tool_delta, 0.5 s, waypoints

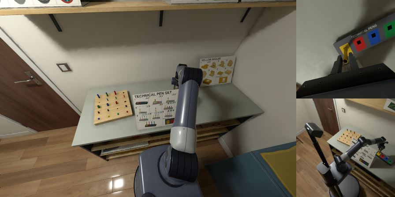R 264 657 680, 0 100 0, 99 0 -12, 23. Base. Head -9 49. Camera 1598, 0 76 65, 100 0 0

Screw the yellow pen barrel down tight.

R500500500500500500477 B500500500
